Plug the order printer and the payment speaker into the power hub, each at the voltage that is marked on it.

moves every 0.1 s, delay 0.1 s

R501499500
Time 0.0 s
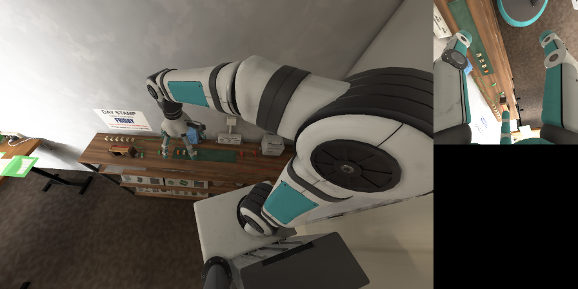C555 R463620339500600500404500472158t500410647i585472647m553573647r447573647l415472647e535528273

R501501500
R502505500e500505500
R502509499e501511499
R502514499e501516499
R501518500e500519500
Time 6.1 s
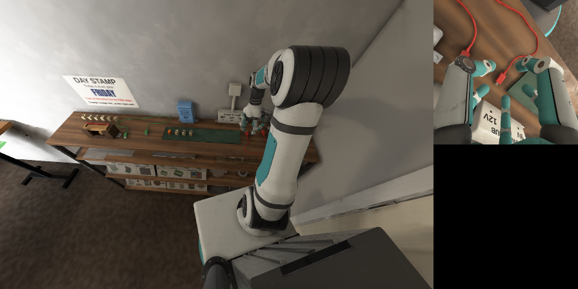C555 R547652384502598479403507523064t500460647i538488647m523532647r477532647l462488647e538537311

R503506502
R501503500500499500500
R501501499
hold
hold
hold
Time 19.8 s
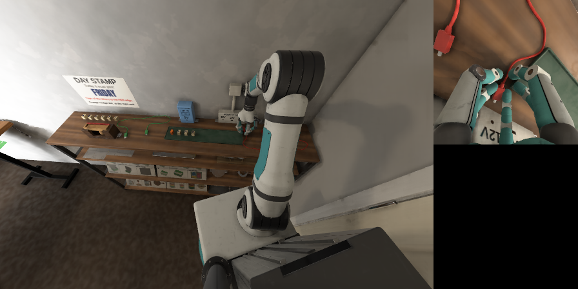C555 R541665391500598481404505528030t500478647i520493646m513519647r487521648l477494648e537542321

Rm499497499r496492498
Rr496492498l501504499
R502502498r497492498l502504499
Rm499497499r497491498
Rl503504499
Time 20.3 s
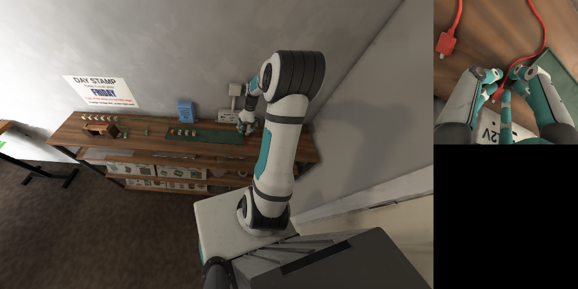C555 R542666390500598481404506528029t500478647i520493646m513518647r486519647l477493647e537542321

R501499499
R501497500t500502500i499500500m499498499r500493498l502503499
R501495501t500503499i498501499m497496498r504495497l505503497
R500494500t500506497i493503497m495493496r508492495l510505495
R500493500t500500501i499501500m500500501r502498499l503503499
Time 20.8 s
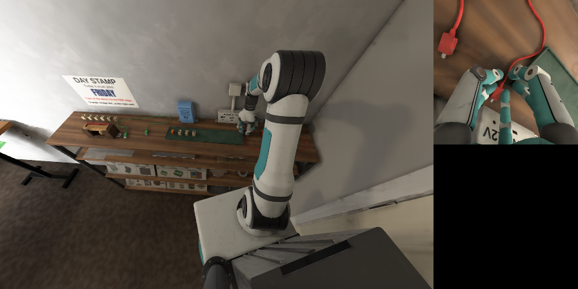C555 R542664391500598481404506528024t500481646i519494646m511515646r487518647l479491647e537542321

R500493499t500498501i501500501r500498500l502504500
R501494499m502503502r498497500
R501495499r498496500l501505500
Rl501505499
Rr498495499l502506499
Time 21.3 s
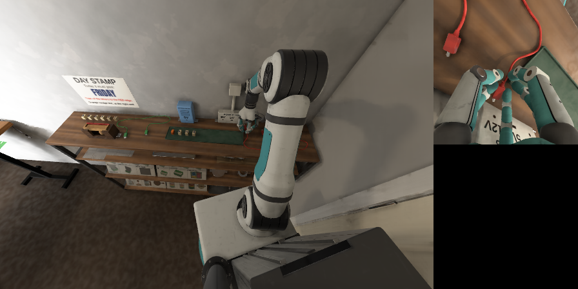C555 R542662391500598481404506528025t500480647i519494646m512516647r489519648l480491648e537541320

Rr499494498
Rr499493498l502506498
hold
Rr499493498l503507498
R500498500501500500500r499492497l503507498
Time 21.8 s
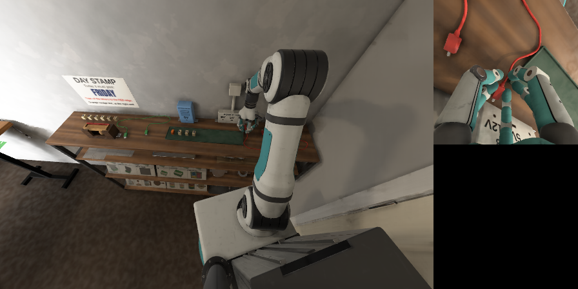C555 R542662391500598481404506528025t500480647i519494646m512516647r488519648l480492647e537541320

R500497500t500502500i499500501m499499500r500494498l502505499
R499497500502501500500t500503499i497501499m497497498r502493497l505504497
R498498500504501499500t500506497i492502496m494493496r506489495l510505495
R496499500509502499500t500500501i499500500m500500501r501496499l502503499
R494500500513503499500t500498501m502502502r499496500l501504500
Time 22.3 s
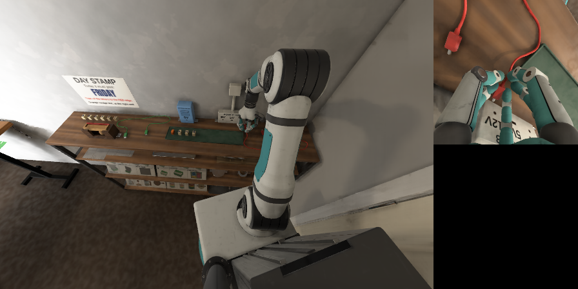C555 R541661391501599486405506530017t500484645i514495644m508512644r492517646l483491646e536539316

R492502501515503500500i504499502
R491504501515503500500t500499500r497495499l500506499
R492506501514503500500r497494498l501506499
R493506501512503500500l502507498
R495505502508502501500r498493498
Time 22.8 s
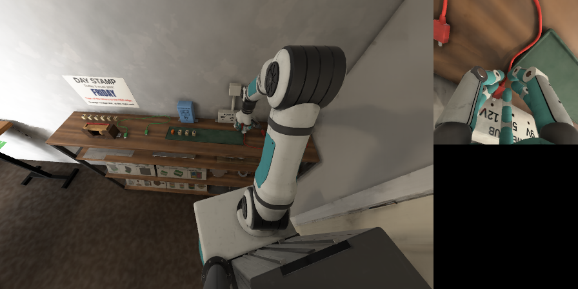C555 R537663393502599512407497536023t500481646i518494646m511515647r489518648l481491648e535535308

R497504503505501501500r498492498l503508498
R500503503
R500502502r498491497l503509497
Ri500500501l504509497
Rr498490497
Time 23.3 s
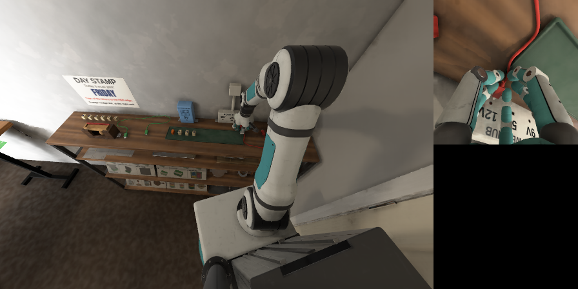C555 R535665395501598518407495537023t500481646i517494646m511515647r489518647l481492647e534535308

R501502500r498490497l505510497
Ri501501501r498489496
Rl505511496
Rr498488496l506511496
Ri502501502r498488496
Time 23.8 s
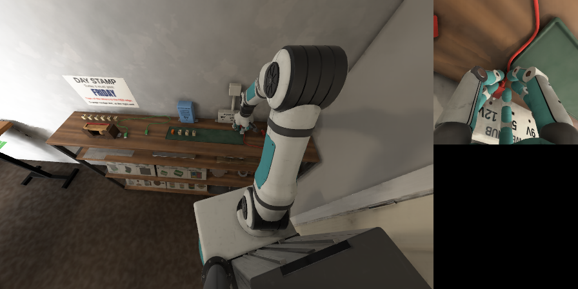C555 R535665395501598518407495537022t500481646i517494646m511515647r489518647l481492648e534535308

Rr498487496l506512496
Rl506512495
Rr498486496l507513495
Rr498485495
Rl507513495
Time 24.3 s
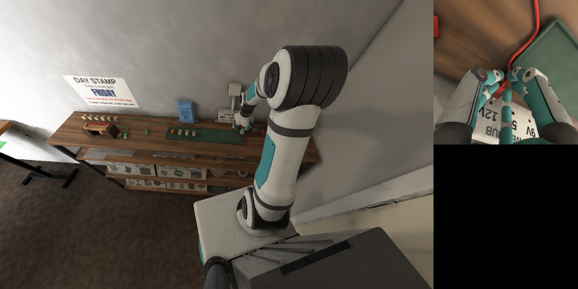C555 R535665395501598518407495537022t500481646i517494646m511515647r489518648l481492648e534535308

Rl508514494
Ri503500502r498484494
hold
Rr498483493l508515493
Rl509515493
Rr497483493
Rr497482493l509516493
R499501503497503500500
R498500506494507500500
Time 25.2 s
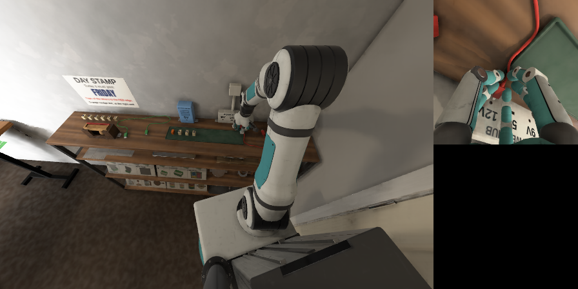C555 R535665395501598517407495538022t500481646i517494647m511515647r490517647l481492647e534535309

R498501507495506501500i503501501r497481493l509517492
R499501506r497481492l510517492
R500500504r497480492
R500500505l509518492
R500500506i501502500r495481493l509519492
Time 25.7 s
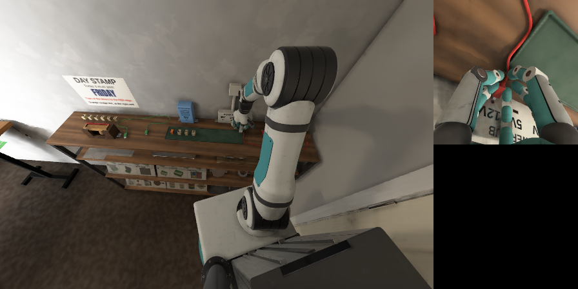C555 R534664398502599511410497544021t500481646i519493648m511515647r491516646l483491647e534537313

R501500507i500503500r494481493
R501500506503500500500r493481493l508521492
R500498506505500499500i499504499r492481493
R500497505506500499500i498504499r491481493
R501497505508501499500i497504498r490481493l506522492
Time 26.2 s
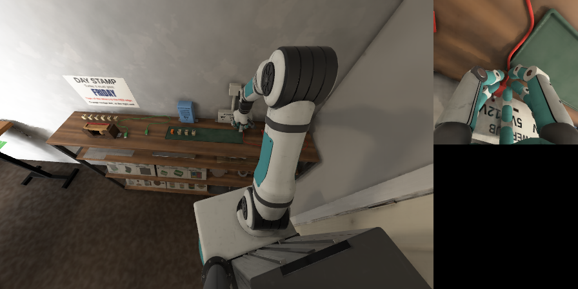C555 R534664399503599515410496543020t500481646i521493648m511515647r493515646l485490646e534536311

R501496505510501499500i496504498r489481494l505522493
R501496506510500499500i495504498r488481494l504523493
R501497505508499499500
Ri493504498r487481494l504524493
R501498505i492504497r486481494l504524492
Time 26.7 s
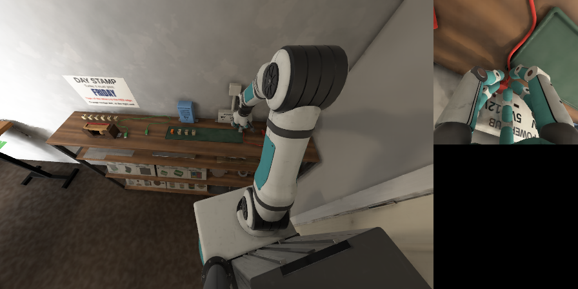C555 R534663399504596528410492542020t500481646i522494648m511515647r493516646l484492646e534534307

Rr486480494l504525492
Ri492503496r485480494l503525492
R504498504501500500500i491503496r485479494
R506498501500500500500r485479493l503525492
R510498498498500500500i491503496r484478493
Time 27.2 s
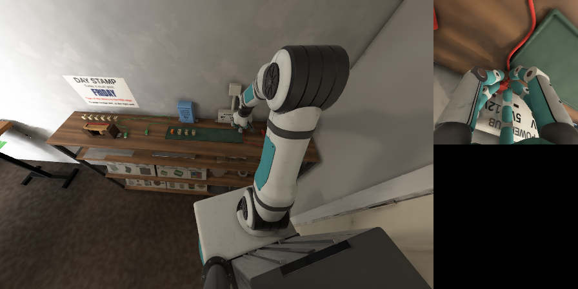C555 R535663398504596527410492542021t500481646i519495647m511515647r492517646l482493647e534534306

R513498495497500499500l506524491
R516498491496500499500i499500499r484477492
R518499488495500500500i504498502r485476492l513522489
R519500486494499500500i505497502r487475491l516522487
R519500486493498500500i504498502r489474491l518522487
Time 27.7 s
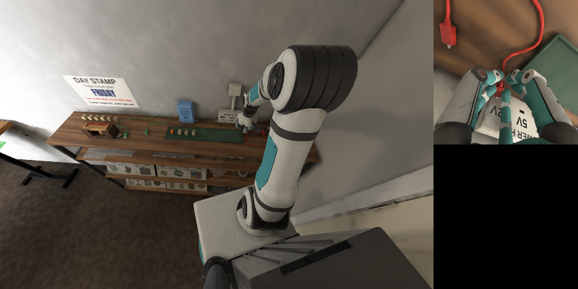C555 R542663394505598520410496542024t500481646i514496645m511515647r487518648l472497649e536534305

R518501487492497500500r490474490l520522486
R516503488491496501500r490473489l522521485
R512505491491496502500r491472489l523521484
R508506493492495502500r492472488l525521483
R505506496494496501500l525520483
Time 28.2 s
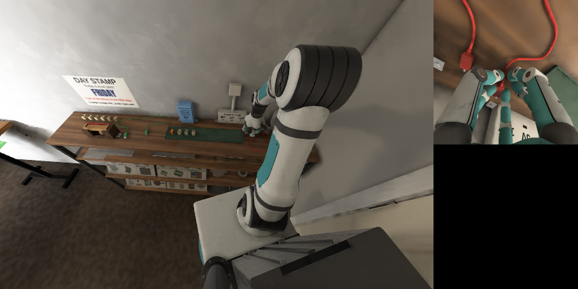C555 R550665387502600505407500537024t500481646i517495646m511515647r486518648l474496649e539535309

R503505498495497501500t500499500i502499500m501501500l524519483
Rt500495500i505498500m503504500r490475488l519519483
R501502497t500492500i510496500m505507500r487479488l514518484
Rt500490500i514495500m506509500r485483489l508518486
Rt500492500i515494501m505507500r485485491l505518488
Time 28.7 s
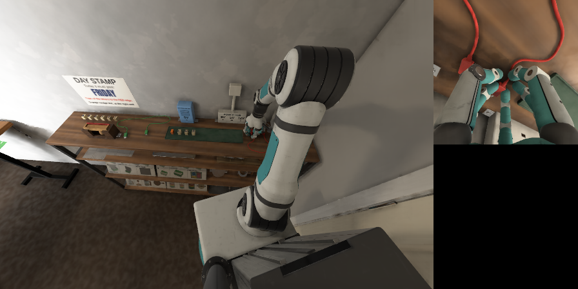C555 R551667386500600500405500533032t500475646i521494645m514519647r484518645l480492645e540537311

Ri513494501m504506500r487485492l504518490
Ri510494501m504505500r490485492l501518492
Ri508494502r497487493l495516497
R500500498i509494502r504497497l490510503
R500500497t500505498i498499500m496494498r517503500l491499508
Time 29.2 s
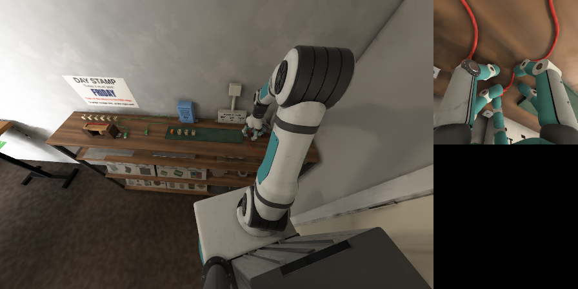C555 R551667386501600500406501533053t500469646i531492644m519526646r463515643l487499635e540537311

R500500496t500509496i492501498m492488495r520497498l495498506
R501496495498500500500t500505498i494501499m494492497r515496498l493496505
R501492495496499500500t500494501i502498501m502504501r504501500l486494506
R502488497493499500500t500485503i511496503m509513503r497509502l480494506
R503486497490500501500t500486502i511496503m510514503r497512503l482495504
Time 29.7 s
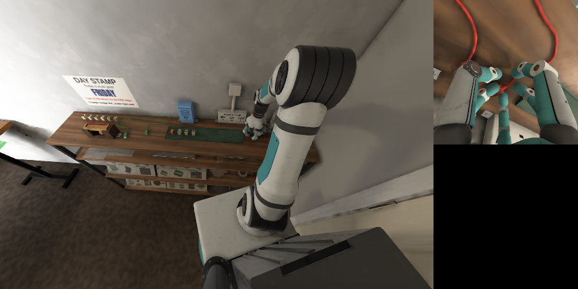C555 R551664384501600496405502532040t500471645i528491644m515521644r479521644l476492644e540536310

R504486497490500501500t500492501m507509502l489496502
R505488497490500500500
R504490497492500500500
R504493497495501500500
R503495498497501500500
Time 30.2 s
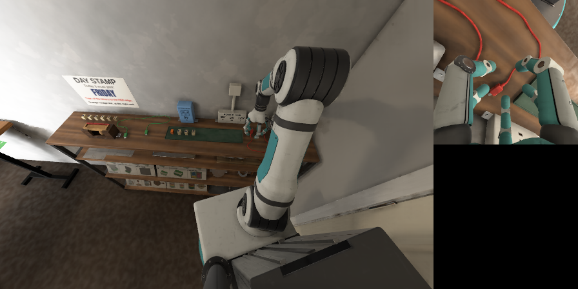C555 R553658383500598479405507532064t500460646i537488646m523532647r476532647l462487646e541538314

hold
hold
hold
R496504500502503499500t500502500i498501500m498498500r502498500l502501500
R492508501505508499500t500505500i496502500m497496500r503496500l504502500
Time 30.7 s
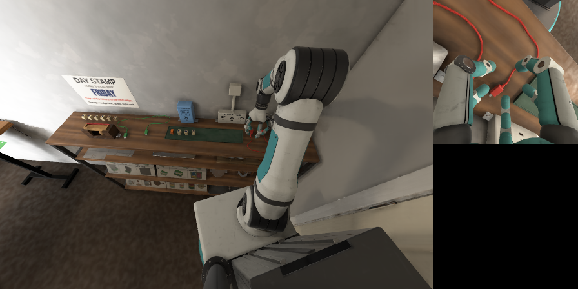C555 R553658383500597477406507533064t500460646i537488647m523532647r476532647l462487646e540538314

R490512502508515498500i495502500m497496500r503496500
R490515502510520498500t500505500i495501500m497496500r503496500l504501500
R493515502509519499500t500505500i495501500m497496500r503496500l504501500
R496512502507516499500l504501500
R498509501505511500500i496501499m497496499r503496499l504501499
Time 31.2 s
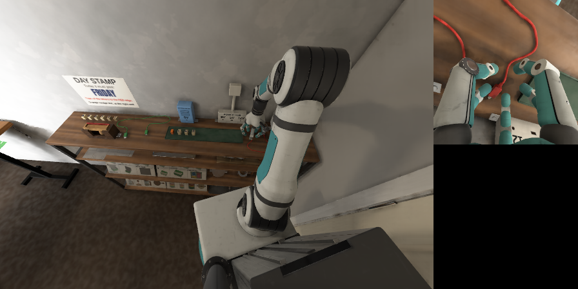C555 R549665384498600492420504560049t500468646i531490647m519526647r481526647l467489646e539537312

R499506500503506500500t500508497i488504495m492489495r508489495l512504495
R501504499t500517492i476508488m485479488r515480488l524508489
Rt500525486i467511478m480472478r520472478l533511479
R502500501t500522487i472509480m483477480r517474479l529511480
Rt500514493i479508485m490486489r511476483l523514483
